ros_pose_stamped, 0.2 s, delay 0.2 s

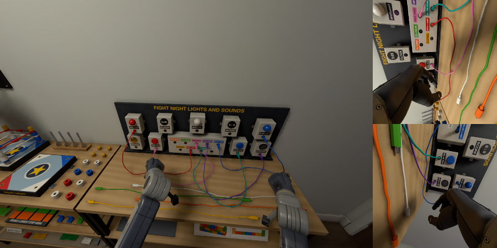R 502 -403 83, 36 -80 -48, 93 36 10, 7, tips 15 31 124, 15 63 125, 7 43 74, -10 40 66, -21 39 60. L 503 215 97, 22 69 -68, -95 30 -1, 8, tips 15 -30 124, 15 -63 125, 6 -43 74, -10 -40 66, -21 -39 60. Base. Camera 122 7 626, 84 7 -54, 8 -100 0
right_pose: {position: {x: 0.5020, y: -0.4026, z: 0.0829}, orientation: {x: 0.509, y: 0.695, z: -0.251, w: 0.441}}
right_gripper: {position: 0.0073}
right_thumb: {thumb_x: 0.0153, thumb_y: 0.0308, thumb_z: 0.1244}
right_index: {index_x: 0.0155, index_y: 0.0630, index_z: 0.1255}
right_middle: {middle_x: 0.0065, middle_y: 0.0433, middle_z: 0.0738}
right_ring: {ring_x: -0.0095, ring_y: 0.0405, ring_z: 0.0656}
right_little: {little_x: -0.0209, little_y: 0.0394, little_z: 0.0597}
left_pose: {position: {x: 0.5026, y: 0.2149, z: 0.0972}, orientation: {x: -0.546, y: 0.738, z: 0.231, w: 0.323}}
left_gripper: {position: 0.0079}
left_thumb: {thumb_x: 0.0151, thumb_y: -0.0304, thumb_z: 0.1242}
left_index: {index_x: 0.0154, index_y: -0.0631, index_z: 0.1249}
left_middle: {middle_x: 0.0065, middle_y: -0.0434, middle_z: 0.0744}
left_ring: {ring_x: -0.0099, ring_y: -0.0401, ring_z: 0.0660}
left_little: {little_x: -0.0210, little_y: -0.0393, little_z: 0.0597}
base: {forward: 0.0000, left: 0.0000, turn_left: 0.000}

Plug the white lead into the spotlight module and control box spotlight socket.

right_pose: {position: {x: 0.4939, y: -0.4065, z: 0.0657}, orientation: {x: 0.607, y: 0.641, z: -0.277, w: 0.378}}
right_gripper: {position: 0.0076}
right_thumb: {thumb_x: 0.0153, thumb_y: 0.0309, thumb_z: 0.1243}
right_index: {index_x: 0.0153, index_y: 0.0632, index_z: 0.1255}
right_middle: {middle_x: 0.0064, middle_y: 0.0438, middle_z: 0.0737}
right_ring: {ring_x: -0.0096, ring_y: 0.0406, ring_z: 0.0655}
right_little: {little_x: -0.0208, little_y: 0.0390, little_z: 0.0600}
left_pose: {position: {x: 0.4944, y: 0.2763, z: 0.0635}, orientation: {x: -0.629, y: 0.656, z: 0.281, w: 0.308}}
left_gripper: {position: 0.0083}
left_thumb: {thumb_x: 0.0151, thumb_y: -0.0300, thumb_z: 0.1243}
left_index: {index_x: 0.0149, index_y: -0.0636, index_z: 0.1250}
left_middle: {middle_x: 0.0065, middle_y: -0.0432, middle_z: 0.0743}
left_little: {little_x: -0.0208, little_y: -0.0393, little_z: 0.0598}
base: {forward: -0.0001, left: 0.0000, turn_left: 0.000}
